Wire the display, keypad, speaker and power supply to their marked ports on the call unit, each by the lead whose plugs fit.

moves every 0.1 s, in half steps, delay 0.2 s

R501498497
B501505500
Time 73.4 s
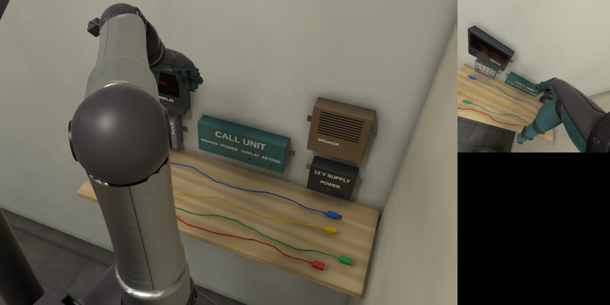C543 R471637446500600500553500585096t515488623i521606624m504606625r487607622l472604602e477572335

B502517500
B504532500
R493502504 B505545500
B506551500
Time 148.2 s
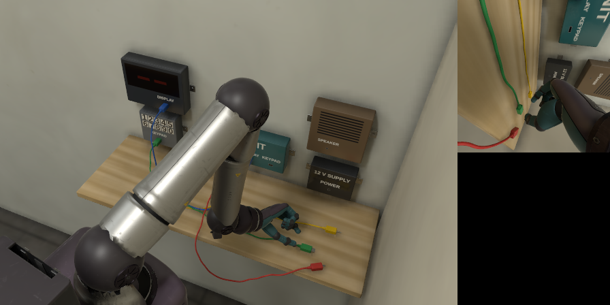C543 R548738428576558471536500593016t515525625i516569626m506544574r490540566l479539560e509618411

hold
R497500499
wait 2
R504504495
R510510493
R519520490
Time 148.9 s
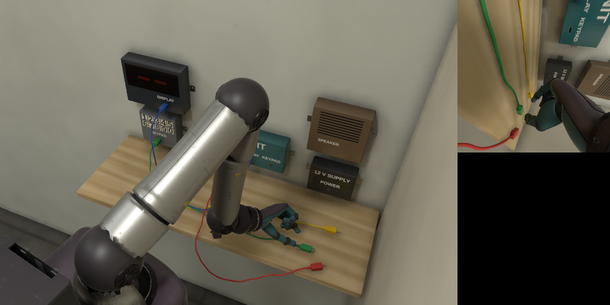C543 R548738429576558471536500593016t515525625i516569626m506544574r490540566l479539560e509618411

R525526487
R525530487
R520528487t500502499i500497499
R513524491t500502500i500498500
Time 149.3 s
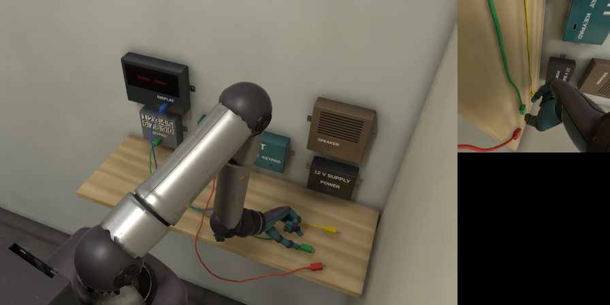C543 R551741428576558471536500593016t515525625i516569626m506544574r490540566l479539560e511621411

R508516494
hold
R501504497
hold
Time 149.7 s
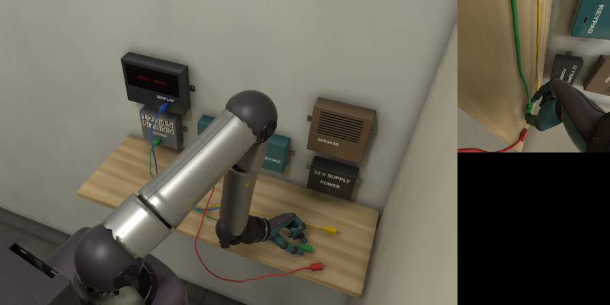C543 R554746426576558471536500593014t515527624i516567626m506544574r490540566l479539560e514626411

R499500498t500505500i500493500
hold
Rt500505500i500492499
Rt500505500i501492499
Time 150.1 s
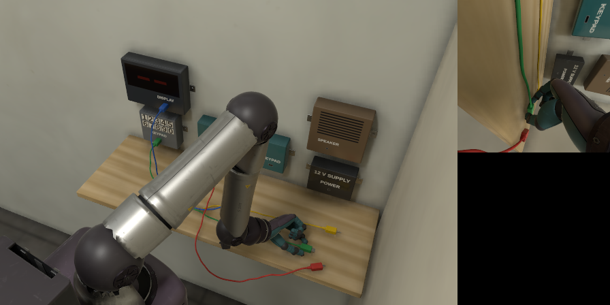C543 R554746426576558471536500593012t515528625i515566626m506544574r490540566l479539560e514626411

Rt500501499i500497499
Rt501507498i501492498m500500499r500500499l500500499
Rt501512496i502488496m500500497r500500497l500500497
Rt501511497i502490497
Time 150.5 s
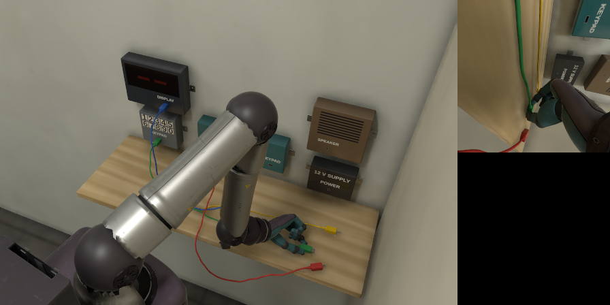C543 R554746426576558471536500593006t515531625i515560626m506544574r490540566l479539560e514626411

Rt501507498i501494498m500500497r500500497l501500497
Rm500500497r500500497l501500497
Rm500500497
Rm500500497r500500497l500501498
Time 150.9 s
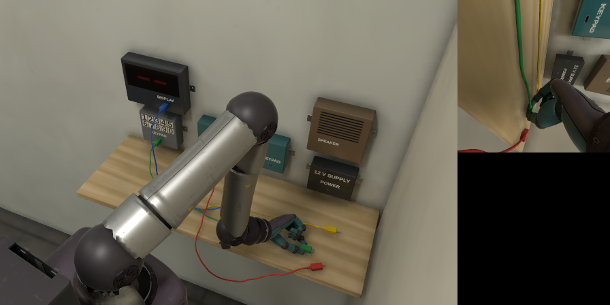C543 R554746426576558471536500593005t515532624i516559626m506544571r490540563l479539557e514626411

hold
Rm500500497r499501498l500501499
hold
R499496498
R499490498
R499476498500494500500
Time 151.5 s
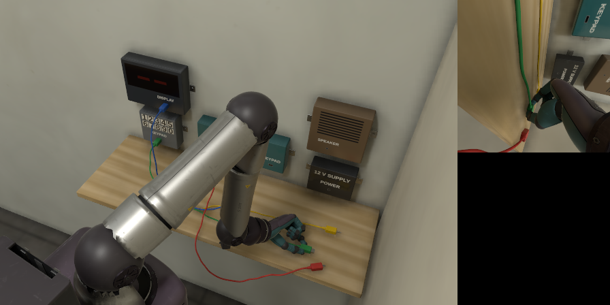C543 R554746426576558471536500593005t515532624i516559626m506544566r490541559l479540553e514626411

R496458502500486500500e495460478
R490444507500472500500
R482436517502458499500
R469436532502444499500
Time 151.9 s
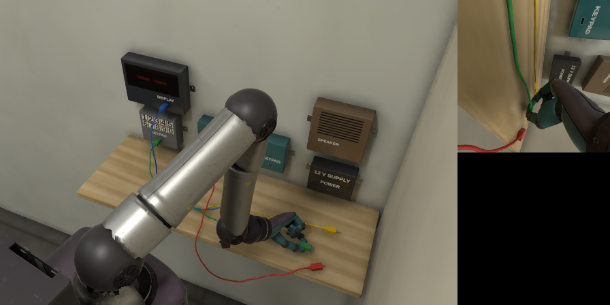C543 R554743426577558473533500594005t515532624i516559626m506544566r490541559l479540553e513623410

R457440547502434499500t501508498i501492497r500501499l500501499
R449448558500430500500t501509498i501490497m500501498e487448459
R445452567501426502500t501511497i502489496r500501498l500501498
R443454571501426502500t501512496i502488496r500501498
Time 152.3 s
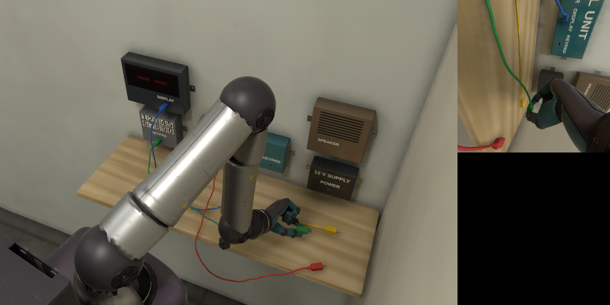C543 R549732432582557497504499600005t515532624i516559626m506544566r490541558l479541553e511612404

R443454573503424501500t501514496i502487496m500500499
R444456575503424501500i502486495r500501499
R447456575501424502500t502514496
R454460576501426502500
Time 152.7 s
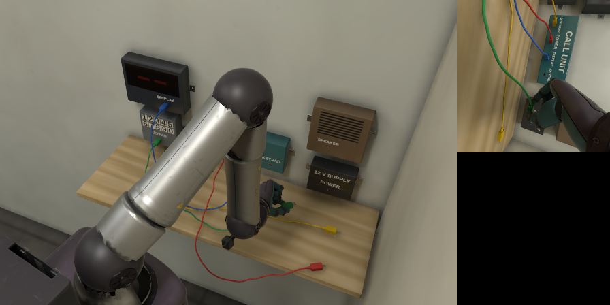C543 R541725444577558527468499595005t515532624i516559625m506545564r490542556l478542551e509605397

R465468575500428500500
R481482571502432499500
R494494566501440502500
R505502552501452502500
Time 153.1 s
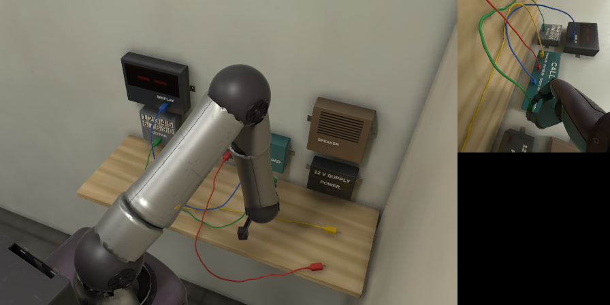C543 R531718458558558557431498572005t515532624i516559625m506545563r490543556l478542551e508601393

R508504537501468502500
R509504520500480500500t501512496i502489496
Rt501508498i501493498m500500499
R502500504500494500500t501506498i501494498m500500501
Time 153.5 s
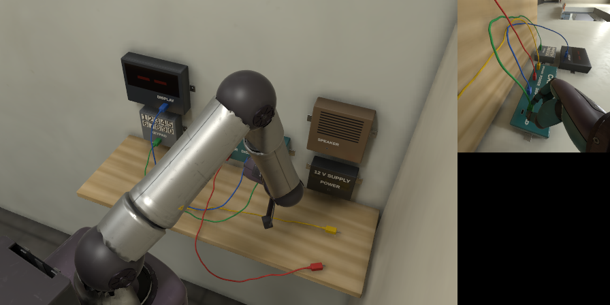C543 R530717470536557574411498545005t515532624i516559625m506545563r490543556l478542551e511606396

R498500501r500500501l501500501
hold
Rm500499501
hold
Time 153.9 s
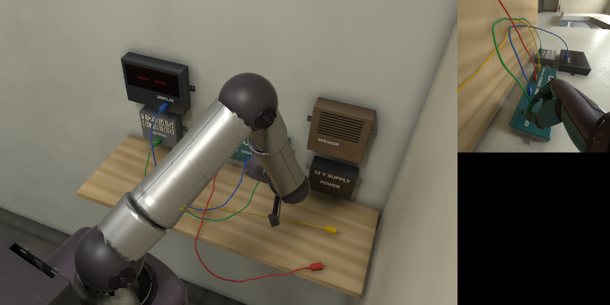C543 R530718472531558576408498539006t515532624i516559626m506545564r490543556l478542551e511607397

hold
R501510502
R503520505497500499500
R504528507497498499500
R502528508497498499500
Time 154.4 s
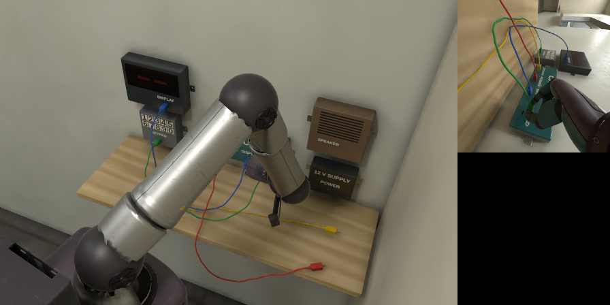C543 R530719472531558576408498539005t516531624i516559625m506544565r490543557l479542552e511608398

R501522506
R502514504
R502508504498500501500
R503502505
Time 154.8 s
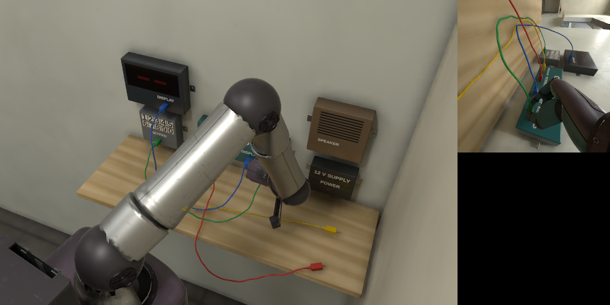C543 R531724474530559575407499538005t516531624i516559625m506544565r490543557l479542552e513612400

R502500508
R502498508
R502498508
hold
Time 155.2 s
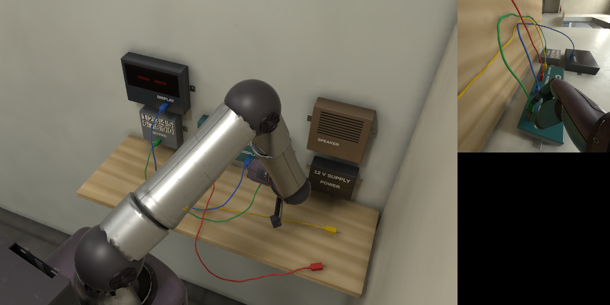C543 R532724475530559575408499538005t516532624i516559625m506544565r490543557l479542552e513613401

R503498505t499507498i501493498r500500501l500499501
Rt499509498i501491497r499500500l500499500
Rt499510498i501490497m500501499r500500499l500500499
Rt500511497i502489496
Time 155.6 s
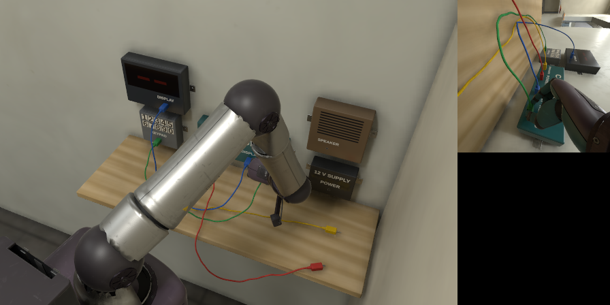C543 R532724476530560575408498538005t516532624i516559625m506544565r490543558l479541553e513613401

Rt499513497i502487496m500501499
Rt499514496i502486495m500500499
Ri502486495
hold
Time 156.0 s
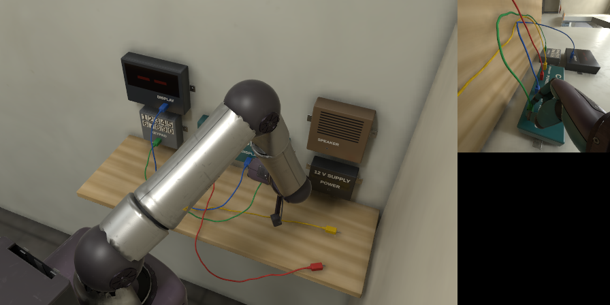C543 R532724476530560575408498538005t516532624i516559625m507545564r490543557l478541551e513613401

hold
R502498504t501522491i504477490m500500501
R504498507t503533484i507467482
R503498510t503534484i506466482
R504498512i504465481m500500499
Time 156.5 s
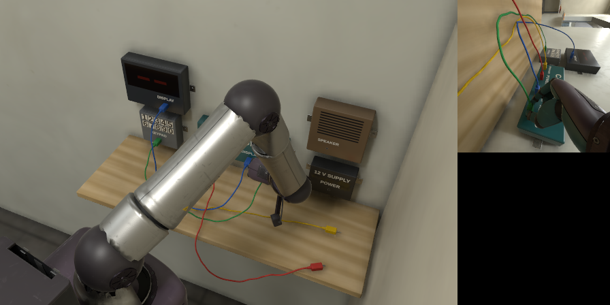C543 R532724476530560575408498538004t516533624i517559625m507545563r490543557l478541551e513613401

R506496515
R508498516
R507498517
R508498519
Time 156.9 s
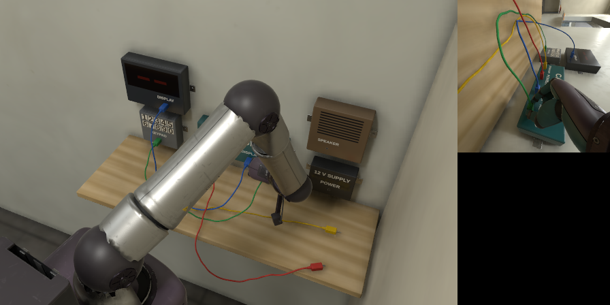C543 R532724476530560575407498538003t517534624i517559625m507545563r490543557l478541551e513614402

R509498520
R508498519
R508498519
hold
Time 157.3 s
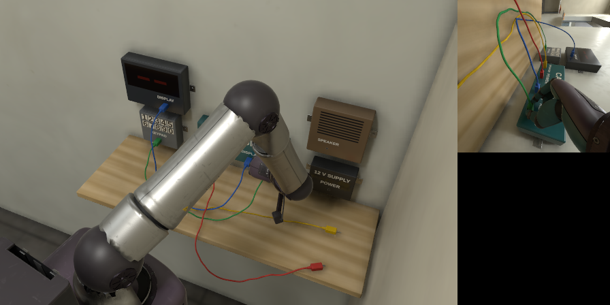C543 R533724477529560574407498538003t517534624i517559625m507545563r490543557l478541551e513614402

hold
R506500511
R502500504
R502500499
R501500497t502526489i504473487
R501498497t501509497i501490497
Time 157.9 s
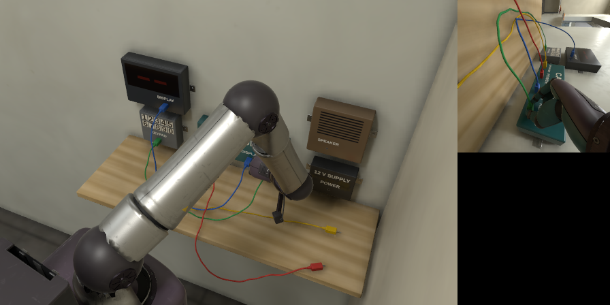C543 R533724477529560574407498538003t517534624i517559625m507545563r490543557l478541551e513614402

Rt501499500i501501500
R500498500t501497500i501503500
Rt501496500i500504500
R500500500t499492500i498508499m500499505r500499502l500499501
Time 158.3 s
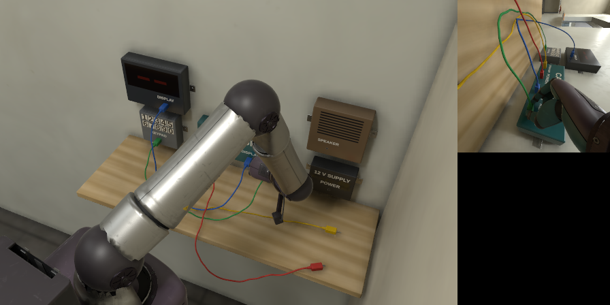C543 R533724477530559575407499538005t516533624i517560626m507545563r490543557l478541551e513614402

Rt498494500m500499506r500498507l500498505
Ri498504500m500500506l500499504
Rm500500506r500499503
Ri500499500m500500505r500500502l500500502
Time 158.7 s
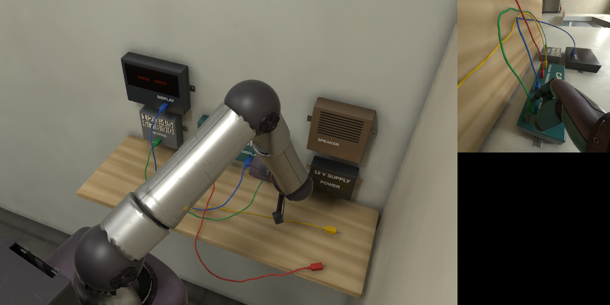C543 R533724477530559575408499538013t517527624i516566625m507544566r490542558l478541552e513614402

Rt500500501m500499503r500500502
Rm500500502
Rr500500502l501500502
hold
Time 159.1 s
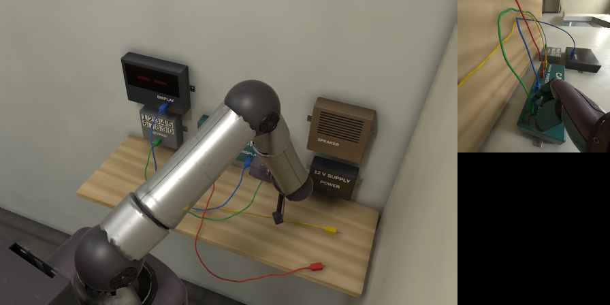C543 R533724477530559575408499538016t515525624i515568625m507543573r490540564l478540557e513614402

hold
R497494495l500499501
R494490489
R491484478500506500500
R487478466502514499500
R492474455502526499500
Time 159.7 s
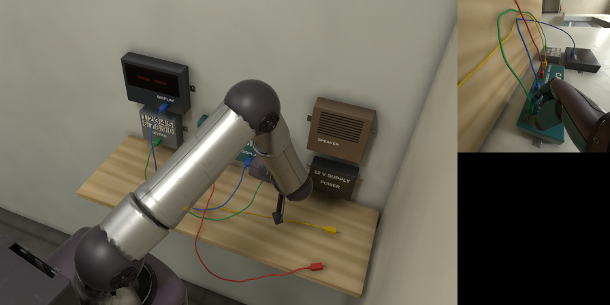C543 R533724477530559575408499538016t515525625i515568625m507544574r490540566l479539559e513613402

R499476446501540497500
R516484440499554498500
R531494438499564498500
R551506437500570500500
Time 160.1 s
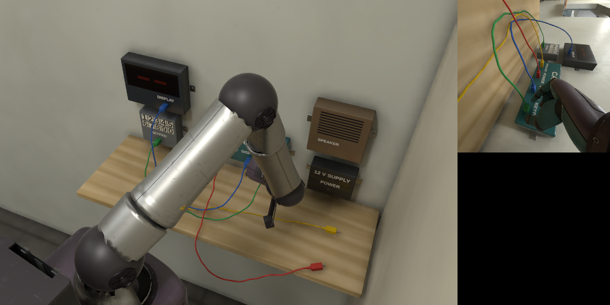C543 R532720470540559571413499550016t515525625i515568625m507544574r490540566l478539559e511607397

R565516439499572498500
R572520439499574498500
R573524441499574498500
R575526445499576498500
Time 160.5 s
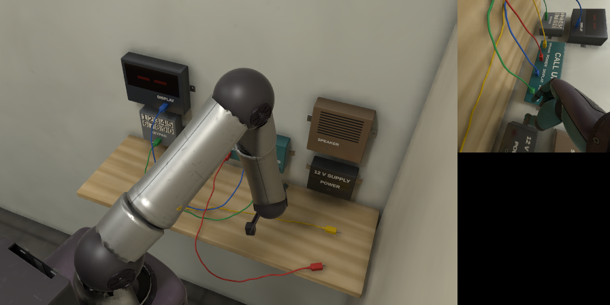C543 R540720459564559550439499579016t515525625i515568625m507544574r490540566l478539559e509603394

R575530449501576497500
R572538460501574497500
R566548472501572497500
R557554484499566498500e492560570
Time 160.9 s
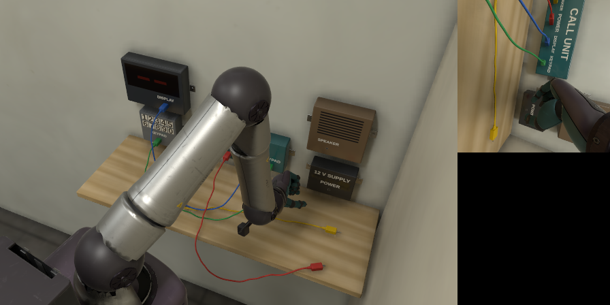C543 R554725449579559518478500598016t515525625i515568625m507544574r490540566l478539559e508606399

R546556494499558498500e492562565
R533546498499546498500e492556554
R523534501501532497500
R513518502501518497500
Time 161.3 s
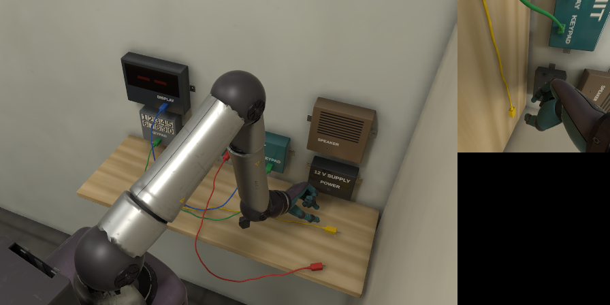C543 R565734444580558486517500598016t515525625i515568625m507544574r490540566l478539559e507615410

hold
R500502500
hold
hold
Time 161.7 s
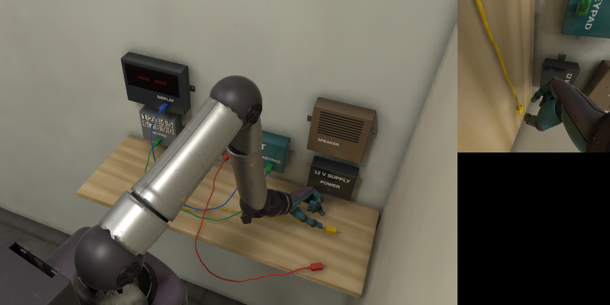C543 R567738444578557475531500595016t515525625i515568625m507544574r490540566l478539559e506620415

R505504497
R512510493500502500500
R524518490
R529526487
R527532488498502501500
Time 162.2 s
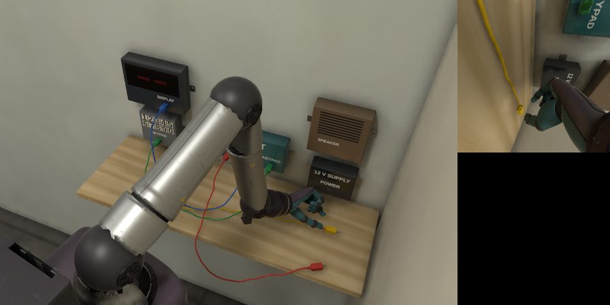C543 R568739443578557474532500595016t515525625i515568625m507544574r490540566l478539559e507621415

R524530490t500502499i500501500
R514526493t500506499i500496500
R509516495t500501500i500498500
R503510496t500504499i500496499
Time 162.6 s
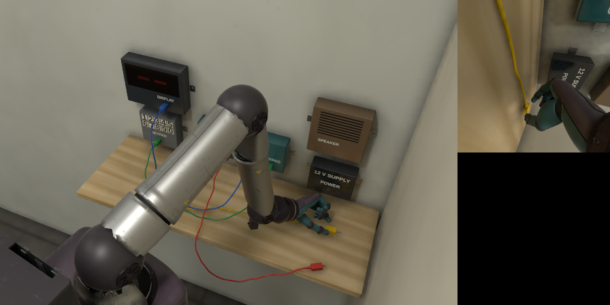C543 R572743442577557473533500594016t515525625i515568625m507544574r490540566l478539559e510626415

Rt500498500i500501500
hold
Rt500502501i500498501
hold
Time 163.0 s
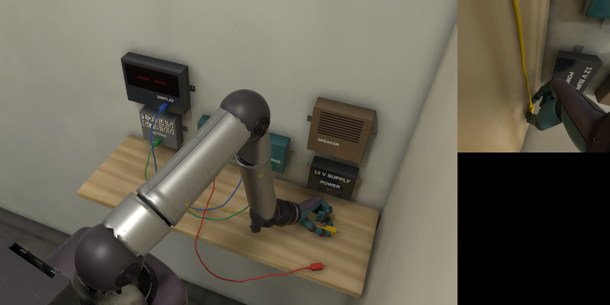C543 R574746441577557473533501594011t515528624i515566625m507544574r490540566l478539559e511628416

Rt500504500i500496500
Rt500505500i500494500
Rt500505500i500494500
Rt500505500i501494500
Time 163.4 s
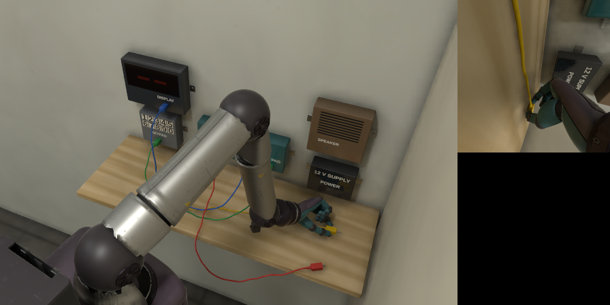C543 R574746441577557473533500594008t515531624i515564626m507544574r490540566l478539559e511628416

Rt501503499i501495498
Rt501508497i502490496m500500498r500500498l501501499
Rt502513495i503485494m500500497r500500497l501500497
Rt502514495i503485495m500500497l501500497
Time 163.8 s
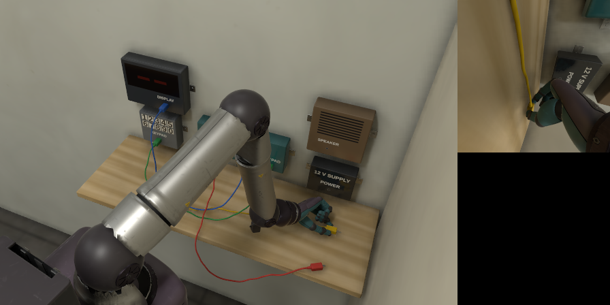C543 R574746441577557473533500594005t515533625i515562626m507544574r490540566l478539559e511628416

Rm500500497r500500497l501500497
Rt501513496i502485495m500500497r500500497
Rm500500497l500500498
Rm500500497r500500497l500500498
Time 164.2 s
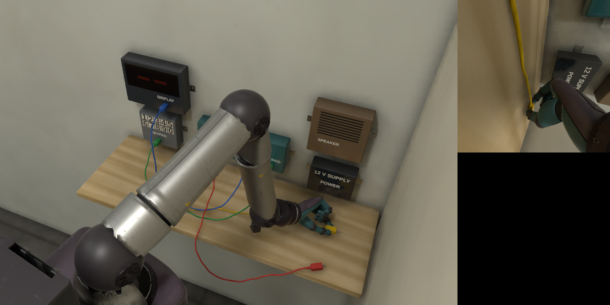C543 R574746441577557473533500594003t515534624i516561625m507544570r490540562l479539556e511628416

hold
Rm500500497r500501497l500501498
hold
R499496498m500500497l500501498
R499490498r499501499l500501499
R499474498500494500500t501511497i502487496m500501498r499501499l500501499
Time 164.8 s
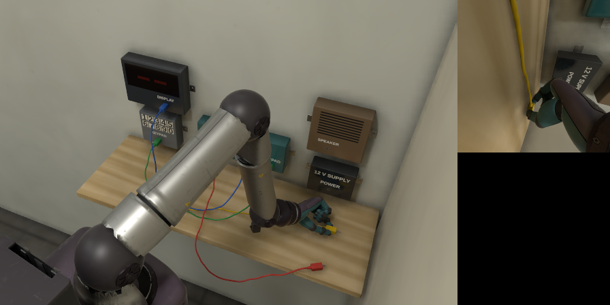C543 R574746441577557473533500594003t515534624i515561625m507544565r491541558l479540553e511628416

R499454498500484500500t501507498i501492498l500501499
R496434497500472500500t501506498i501494498m499500500r500501500l500501500e503440455
R492416497499458498500m499500501l500500501e507424433
R486404499499446498500i501492498
